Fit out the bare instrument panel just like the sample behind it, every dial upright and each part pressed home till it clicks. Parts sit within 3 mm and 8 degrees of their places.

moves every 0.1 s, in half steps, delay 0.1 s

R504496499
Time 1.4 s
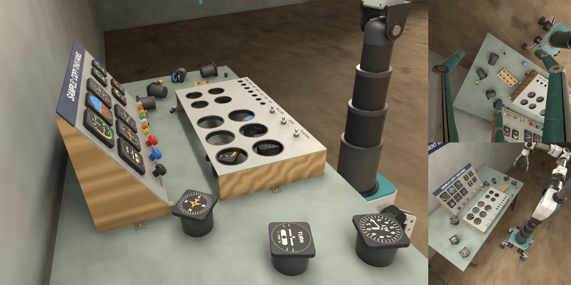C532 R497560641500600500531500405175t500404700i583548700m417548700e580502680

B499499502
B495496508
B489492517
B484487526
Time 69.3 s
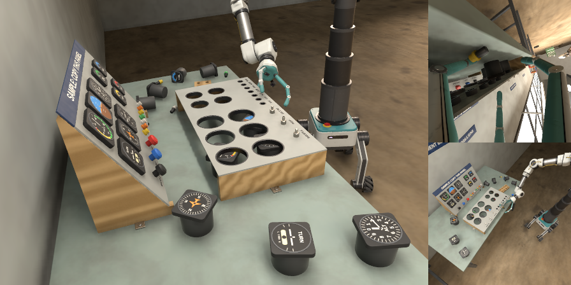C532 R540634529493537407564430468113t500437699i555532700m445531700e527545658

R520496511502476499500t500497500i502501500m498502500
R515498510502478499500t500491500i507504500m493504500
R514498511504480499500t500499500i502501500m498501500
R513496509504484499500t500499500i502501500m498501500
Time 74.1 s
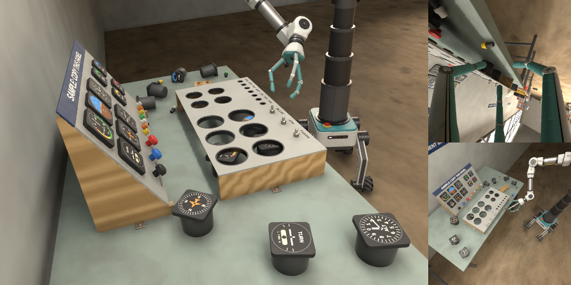C532 R556630541464556425591502458062t500462698i532518698m468518698e529537648

R514510506540498551500t500504501i497498501m503498501
R514510506542496550500t500509500i493496500m504497500e550496429
R514510506543496548500i494497500m506497500e551498433
R512508507540496543500t500505500i495498500e549496440
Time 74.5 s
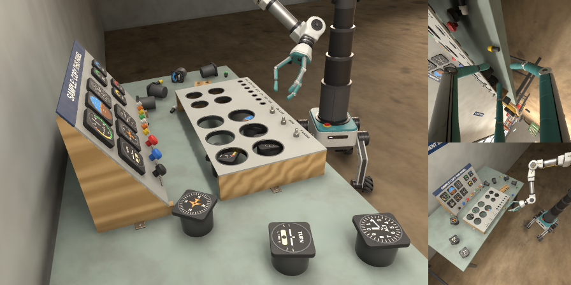C532 R557632543450560437587535464053t500468699i528516700m470517700e537537637

R512508507538496537500t500507500i494497500m506497500
R512508507542496538500t500510500i491495500m509495500
R512510507549496540500t500506500i494496500m511494500
R516512506556496542500t500505500i492495500m511494500
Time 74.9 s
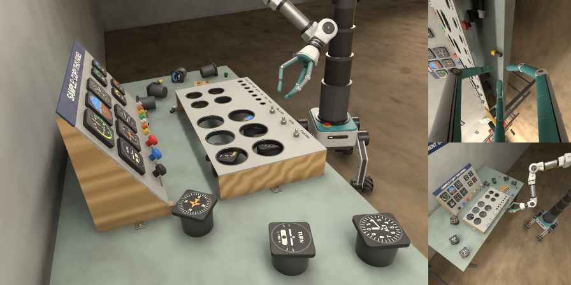C532 R558634544438561450577560478032t500478699i519511700m481511700e546537628

R514512506559496539500t500507500i494496500m505497500
R514512506556496536500t500511500m505497500
R510512505550496529500t500505500i495497500m505497500
R503514503543496525500t500505500i495498500
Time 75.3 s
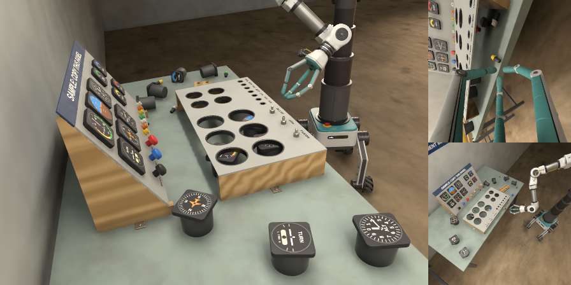C532 R559637546427559467563578502013t500488699i513507700m489507700e558538619

R494516500535496519500t500505500i495497500m505497500
R492514500525498514500t500505500i495497500m505497500
Rt500505500i496497500m505497500
R499502502t500505500i495497500m504497500
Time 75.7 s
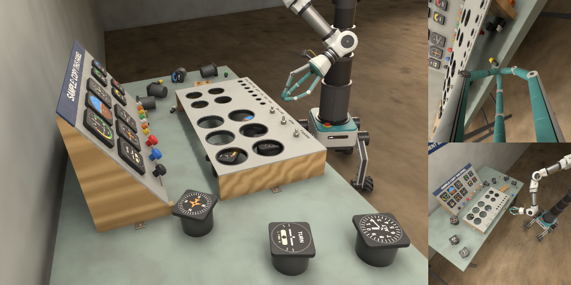C532 R557639546422557476555582515001t500493700i507504700m495503700e564540616

R501500502502500501500t500503499i496498498m505497498
Rt500505498i493496497m508495497
Rt500506498i493496497
hold
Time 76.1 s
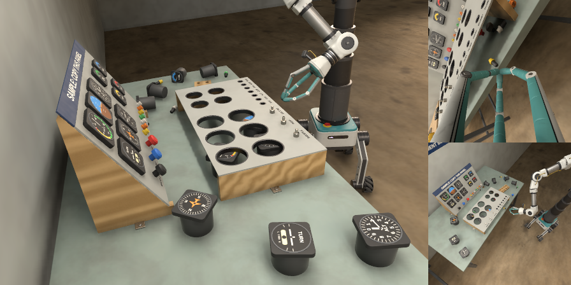C532 R557639546421557476555582517000t500495700i505503700m496503700e565541616

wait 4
R499498502
hold
hold
hold
R502496501t500505498m507496497
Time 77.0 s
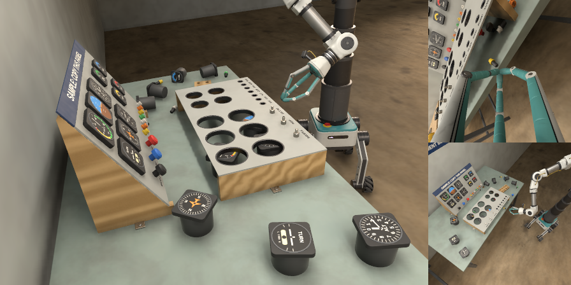C532 R557639546421557476555582516000t500495700i505503700m496503700e565541616

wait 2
R502496501486510496500t500504498e500500500
R502496501471522492500
R502496501457532488500
R501498504448536486500
R501498504445538485500
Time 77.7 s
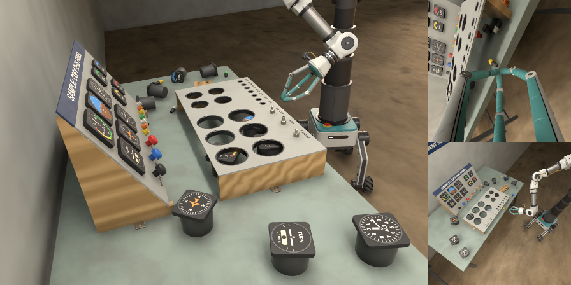C532 R557639546421557477559580497000t500494699i505503700m496503700e564542617

R501496502443540483500
R501496502443540483500
R501496502443540483500e497518511
R501498502445540485500
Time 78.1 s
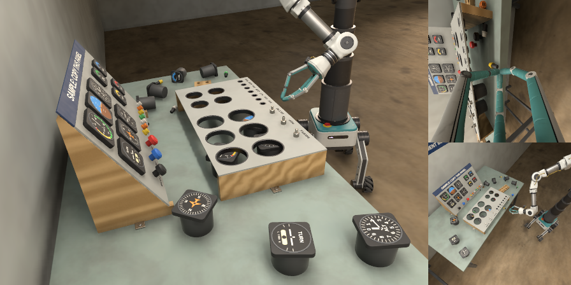C532 R557639546421557476562568459000t500494699i505503700m496503700e563546620

R502496501445540485500m506497497
R502498501445540483500
R502498501443540483500
R501496502443542483500
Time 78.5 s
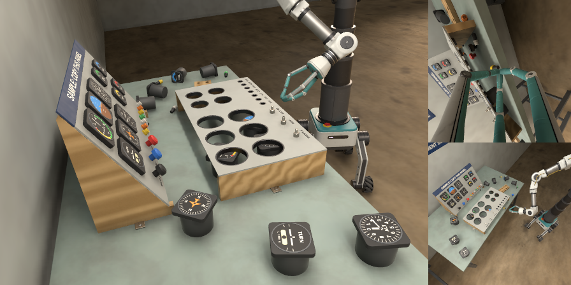C532 R557639546421557476554544429000t500495699i505503700m496503700e563549622

R501498502443542483500
R501496502443540483500
R501498504444540485500e500520513
R502496501444540485500
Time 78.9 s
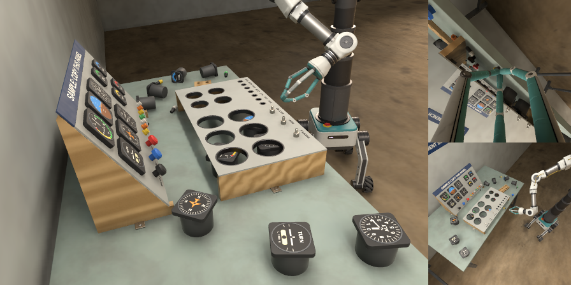C532 R557639546422557476538514408000t500495699i505503700m496503700e562553625

R502498501445540485500
R502496501443540483500
R501498502445540483500
R494502502450536486500
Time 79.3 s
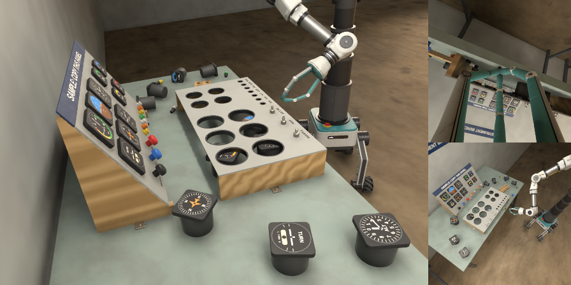C532 R557640546421557476515481403000t500495699i505503700m496503700e563556627

R485508498459530489500
R471520492473518493500
R457528488e501506504
R457524488
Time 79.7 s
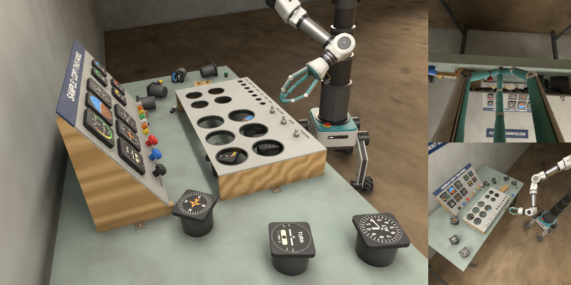C532 R554642546421557476499460408000t500495699i505503700m496503700e563559629

R464512490
R473502493
R478498496500500500500
R482496497
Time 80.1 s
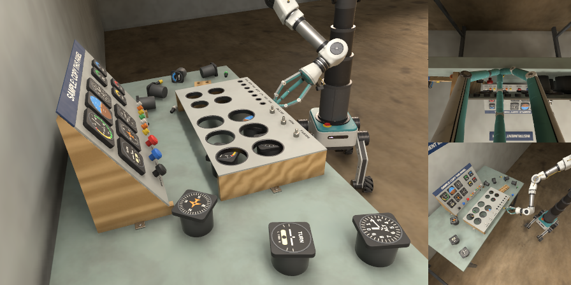C532 R547644544421557476498459409000t500495699i505503700m496503700e562559629

R484496496
R487496498
R489498499
R491498498
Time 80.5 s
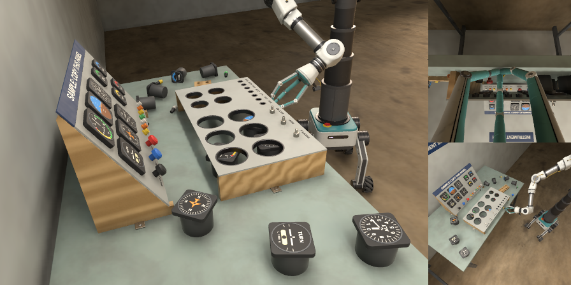C532 R545644543421557476498459409000t500495699i505503700m496503700e561558629

R494498500
R494496500
R496496499
R496496499
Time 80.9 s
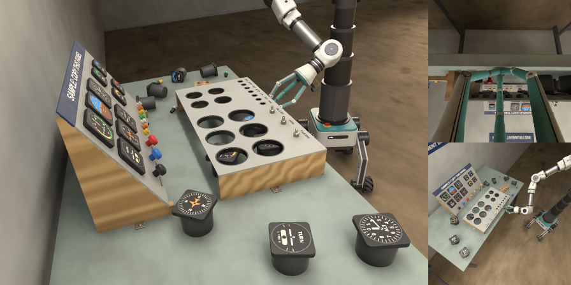C532 R543644542421557476498459409000t500495699i505503700m496503700e561558629

R496496499
R496496499
R499496502
R521488508
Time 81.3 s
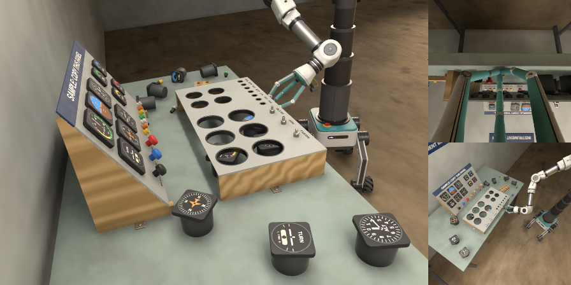C532 R542644542421557476498459409000t500495699i505503700m496503700e561558629

R546478516
R562472519
R562470519e506496492
R548478515t500504499
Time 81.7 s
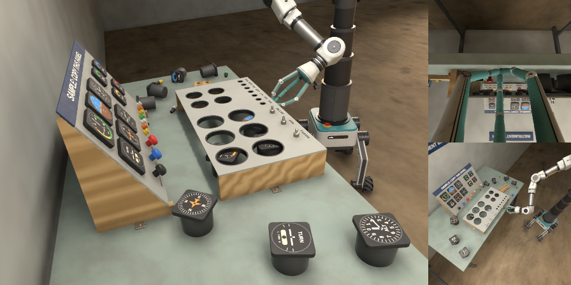C532 R549642544422557476498459409000t500495699i505503700m496503700e561558629

R530484510
R516492506
R507494504t500504498
hold
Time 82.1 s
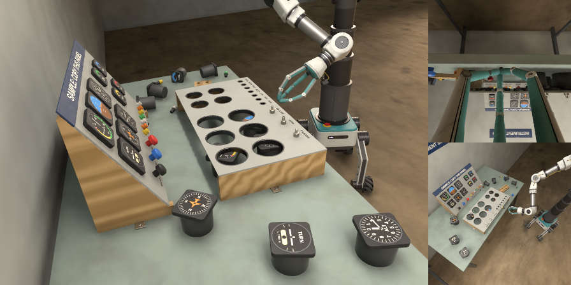C532 R553640545421557476498459409000t500494699i505503700m496503700e562558629

hold
R502496501
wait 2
R502496501514490504500
R502496501528480509500
R502496501546468514500
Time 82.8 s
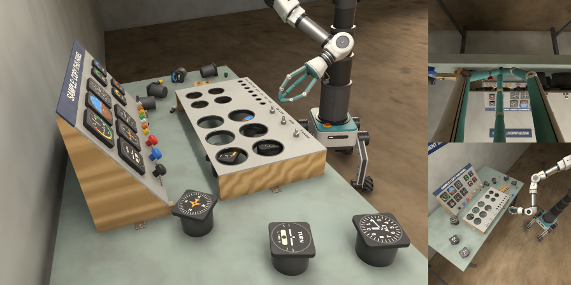C532 R554639545421557476501462407000t500494699i505503700m496503700e562557628

R502494499555460517500
R502494499559456518500
R502494499561456517500e499472482
R502494499557460517500
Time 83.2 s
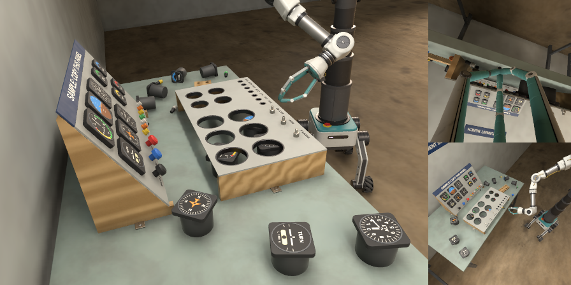C532 R554639545421557476524492403000t500494699i505503700m496503700e561554626

R502496499551464516500
R502496499544468514500
R502496501541470513500
R502494499546466514500
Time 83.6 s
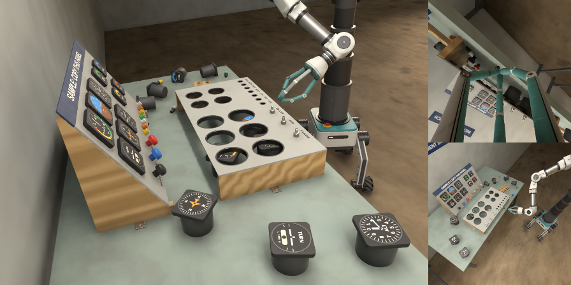C532 R554639545421557476542522412000t500494699i505503700m496503700e562551624

R502496501552462514500
R502496499553462516500e503476482
R502494499550464514500
R502494501546468514500
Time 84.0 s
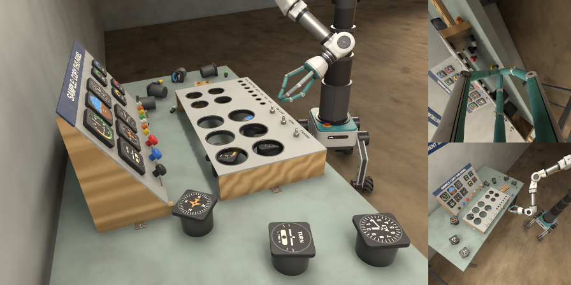C532 R554639544421557476555548432000t500494699i505503700m496503700e562547621

R502494501541472513500
R502496501546468514500
R502494499550464514500
R502494499557460517500
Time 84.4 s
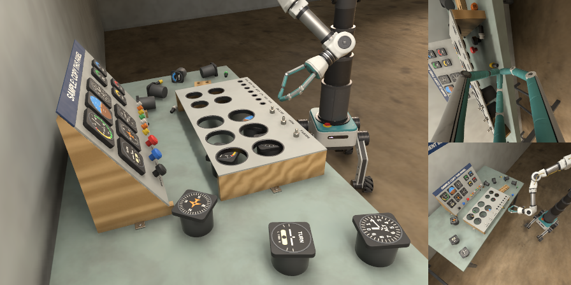C532 R554638544421557476561567457000t500494699i505503700m496503700e563544619

R502494499557458517500
R502496499553462516500e510478485
R499498498546466514500
R495502497537472512500
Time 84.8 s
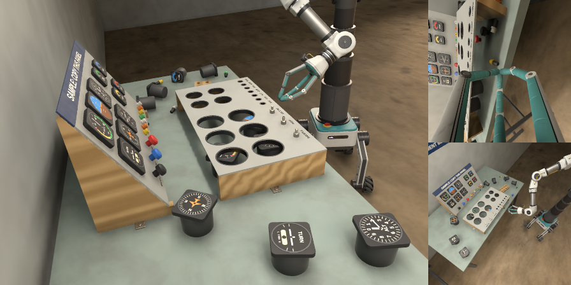C532 R554638544421557476560580494000t500494699i505503700m496503700e564541617

R489504497530478510500
R487506500521486506500
R491504498513492502500
Rm506497498
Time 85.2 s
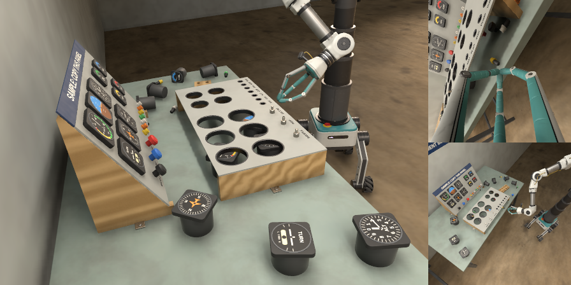C532 R552639543421557476555582514000t500494699i505503700m496503700e564540616

R500498500502498501500
hold
hold
hold
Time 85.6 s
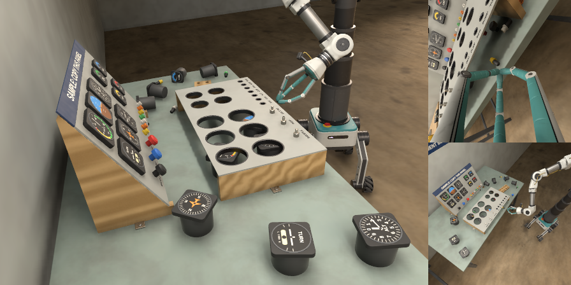C532 R552639543421557476554582517000t500494699i505503700m495503700e565540616

R502496501486510496500
R502496501470522490500
R501496502457532488500
R501498504448538486500
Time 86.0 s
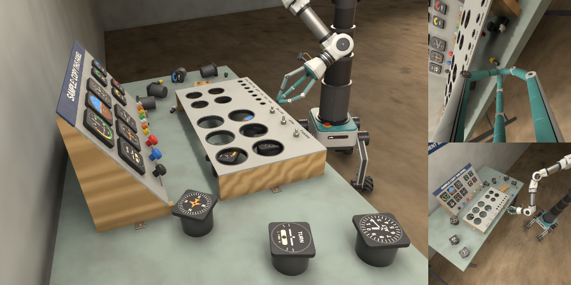C532 R552639543421557476559581501000t500494699i505503700m495503700e564541617

R501498504445540485500
R501496502443540483500e495516510
R501496502443540483500
R502496501443540483500
